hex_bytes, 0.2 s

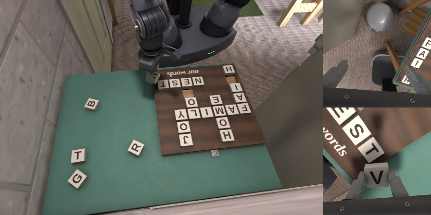R -26 538 439, 0 100 0, -38 0 -92, 41. L 511 371 424, 0 100 0, -92 0 -38, 110. Base. Camera 615, 1 88 48, 100 -1 0

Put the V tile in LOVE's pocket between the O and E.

9CE7BC8097FC7FFB30B33800800800800800800000800800800
